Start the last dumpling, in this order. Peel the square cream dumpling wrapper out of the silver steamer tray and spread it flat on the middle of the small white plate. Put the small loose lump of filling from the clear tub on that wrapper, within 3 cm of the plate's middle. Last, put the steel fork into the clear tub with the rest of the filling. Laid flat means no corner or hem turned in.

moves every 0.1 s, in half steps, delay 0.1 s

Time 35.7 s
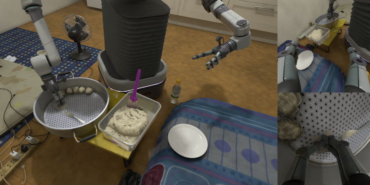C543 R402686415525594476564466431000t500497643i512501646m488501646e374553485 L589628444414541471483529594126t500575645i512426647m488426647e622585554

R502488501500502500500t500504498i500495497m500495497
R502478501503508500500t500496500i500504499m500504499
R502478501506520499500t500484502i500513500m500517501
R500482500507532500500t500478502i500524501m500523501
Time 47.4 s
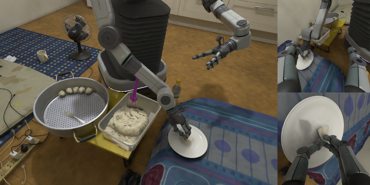C543 R569695374550578464563438454000t500494647i512506648m488505648e473598442 L590628444414541471483529594126t500575645i512426647m488426647e622584554

hold
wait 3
R499494502
hold
hold
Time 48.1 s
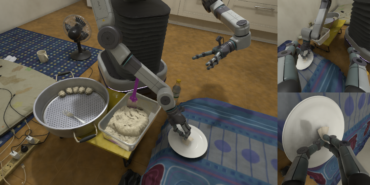C543 R569695374550579464563438454000t500494647i512506648m488505648e472598442 L590628444413541471483529594126t500575645i512426647m488426647e622584554

Rm500495498
Rt500502498i500499498m500500498
Rt500493499i500507499m500508499
Rt500487499i500512499m500513499
Rt500487500i500512500m500513500
Rm500508500
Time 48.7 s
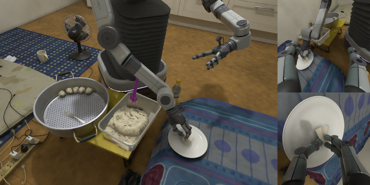C543 R569695374550579464563438454011t500486646i512513646m488513646e472598442 L590628444414541471483529594126t500575645i512426647m488426647e622584554

hold
Ri500501500
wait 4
R496496502
R488490509502500501500
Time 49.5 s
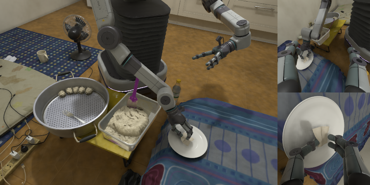C543 R569695374550579464563438454021t500480646i512519647m488519646e472599442 L590628444414541471483529594126t500575645i512426647m488426647e622584554

R480484513505500504500
R483474510514504505500
R489464504524508508500
R495458504529508511500
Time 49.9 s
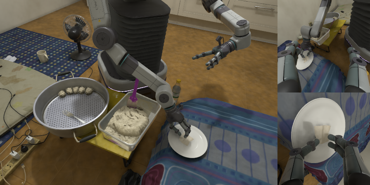C543 R566692376548582467564442450021t500480646i512519647m488519646e466599440 L590628444414541471483529594126t500575645i512426647m488426647e622584554

R496458505530508513500
R498456503530508513500
R496460502529508511500
R497474500518504506500
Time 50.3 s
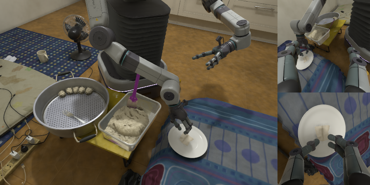C543 R564683377538592486564463433022t500480646i512519647m488519646e466595432 L590628444413541471483529594126t500575645i512426647m488426647e622584554

hold
R499496502
hold
R500496500500504500500
